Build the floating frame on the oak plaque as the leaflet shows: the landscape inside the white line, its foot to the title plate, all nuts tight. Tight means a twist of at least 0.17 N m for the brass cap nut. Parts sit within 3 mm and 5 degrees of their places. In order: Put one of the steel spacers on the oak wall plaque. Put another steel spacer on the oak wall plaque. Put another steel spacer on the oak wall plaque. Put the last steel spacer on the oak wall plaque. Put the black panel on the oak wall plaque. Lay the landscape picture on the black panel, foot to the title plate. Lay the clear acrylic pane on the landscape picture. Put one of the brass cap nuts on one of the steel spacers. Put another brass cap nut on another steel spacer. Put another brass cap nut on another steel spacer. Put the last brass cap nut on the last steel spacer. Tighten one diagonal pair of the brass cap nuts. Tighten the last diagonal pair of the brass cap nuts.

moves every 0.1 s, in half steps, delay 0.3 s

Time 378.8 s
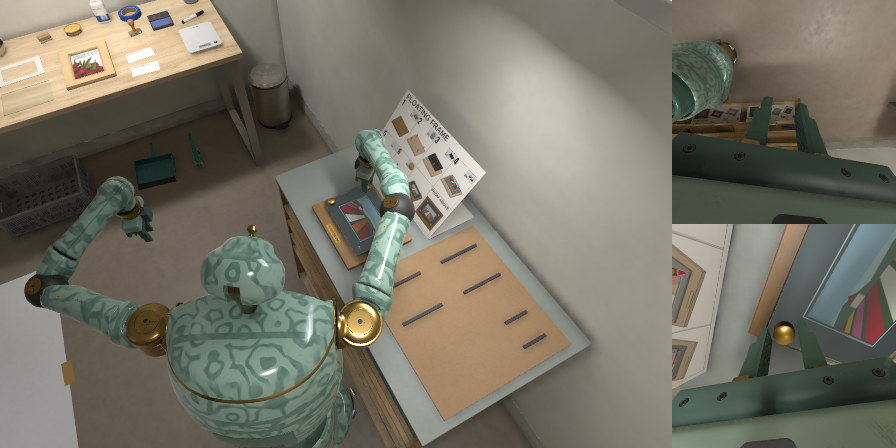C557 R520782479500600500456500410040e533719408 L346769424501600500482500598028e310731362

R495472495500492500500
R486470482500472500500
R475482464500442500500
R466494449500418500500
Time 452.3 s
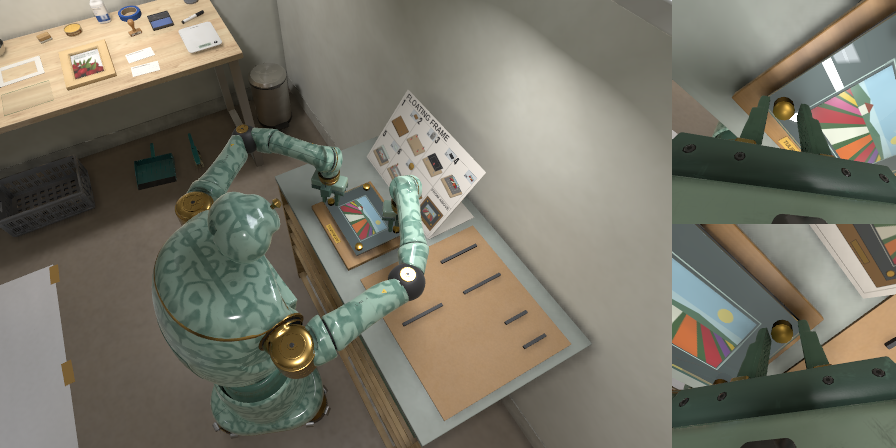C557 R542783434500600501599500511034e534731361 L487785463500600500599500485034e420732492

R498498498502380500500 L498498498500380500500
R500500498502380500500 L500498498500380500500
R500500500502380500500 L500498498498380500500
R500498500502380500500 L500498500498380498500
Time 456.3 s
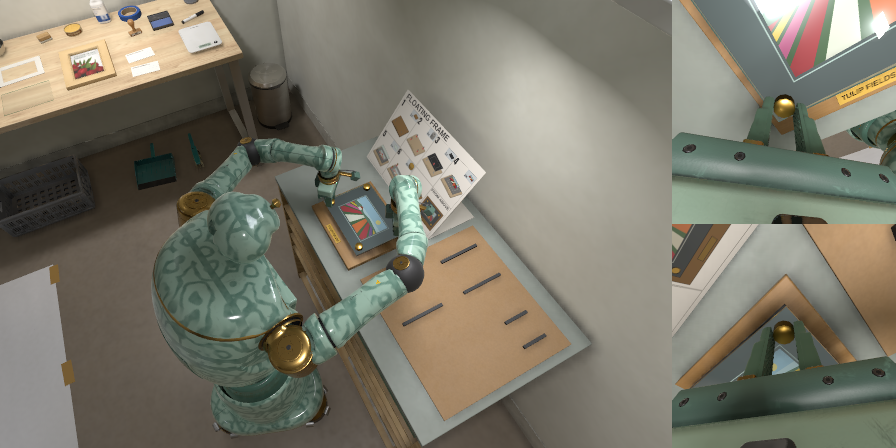C557 R542783434499600500475500403024e532718363 L487784463500600500451500413025e422749489

L500500498500502500500
hold
hold
R500498498500520500500 L500500498500518500500
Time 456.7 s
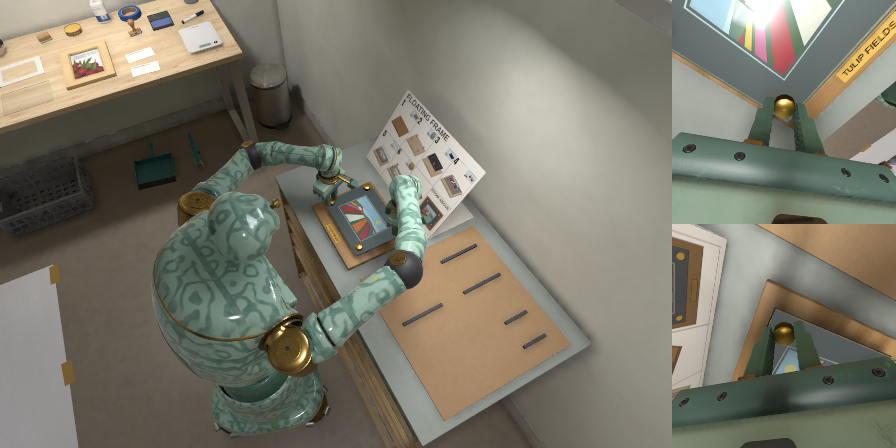C557 R542783434500600500456500410024e531716363 L487784463500600500434500424024e422750489

R500498498500536500500 L500500498500534500500
R500498498500528500500 L498500498500528500500
hold
L498500498500504500500
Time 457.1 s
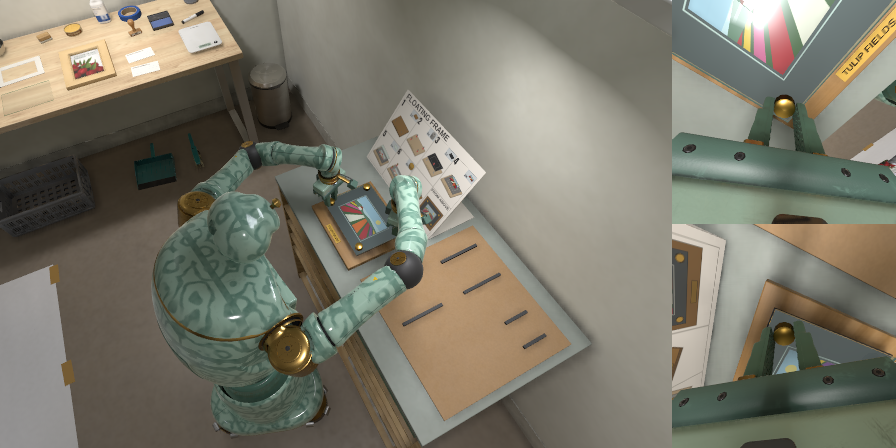C557 R542783434500600500451500413024e531716363 L487784463500600500431500428024e422751489

hold
R500498498500502500516 L500500498500502500516
hold
hold
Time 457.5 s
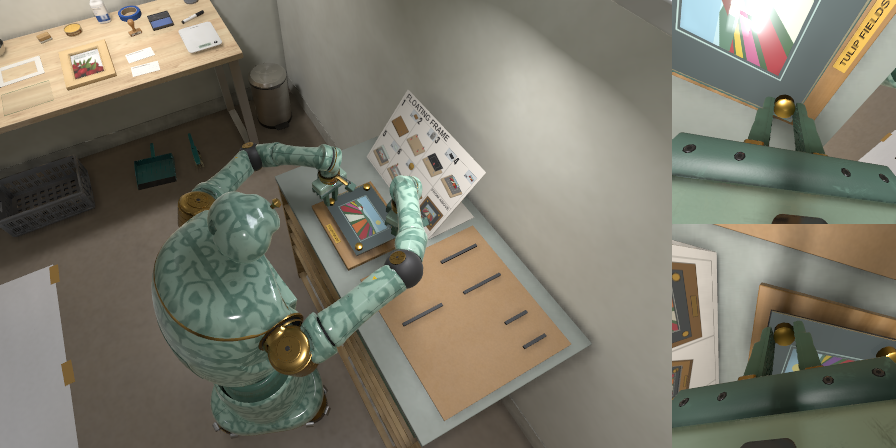C557 R542783434500600501441500419024e531715363 L487784463500600500423500436023e422752488

R498498500
R498496500 L498496500
R498480500 L498478500
R497466496500492500500 L500460502500492500500
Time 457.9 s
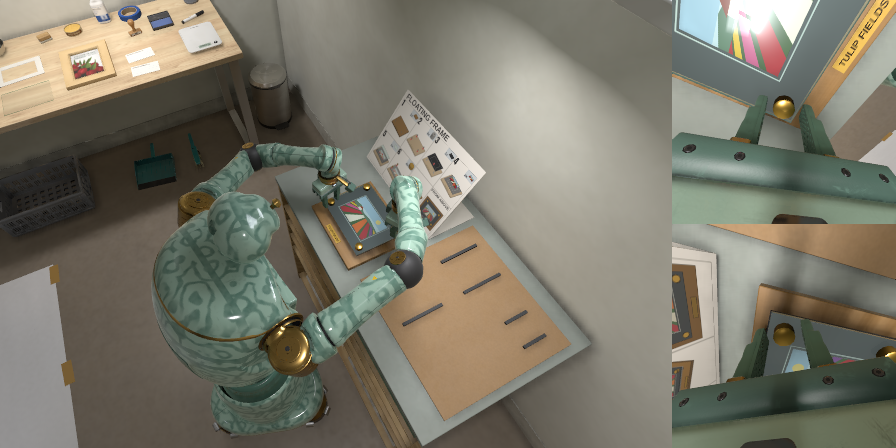C557 R542783433500600501440500420040e531715363 L487785463500600500422500437039e423752488

R487466484500462500500 L513458514500456500500e511460504
R476478472500428500500 L526472530500416500500
R471486465500406500500 L536486538500392500500
R469492463500396502500 L538492542500384500500
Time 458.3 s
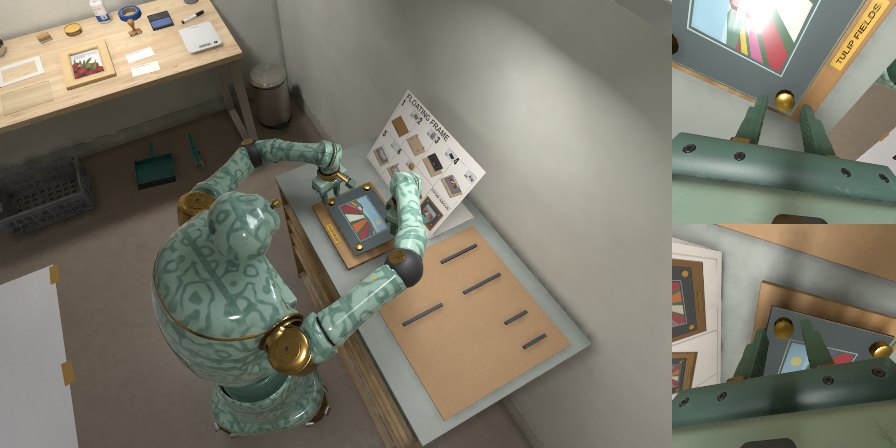C557 R541778432500600500450500413040e532712361 L488779465500600500431500427039e424746489

R464492462500394502500 L540494539500382498500
R462494462500392500500 L541496535500380498500
R461496469500392500500 L544498528500380498500
R459498475500394502500 L549500521500380498500
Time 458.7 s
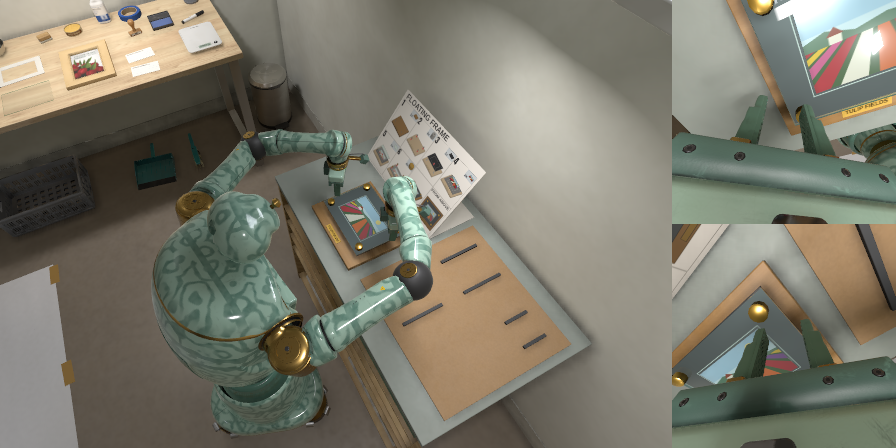C557 R534776425500600500520500402040e537714353 L496777473499600500506500400039e427738489

R454498482500394502500 L555500512500380500500
R451500487500392502500 L558500503500382500500
R450500493500392502500 L557502501500386498500
R448502496500394500500 L551502500500396498500
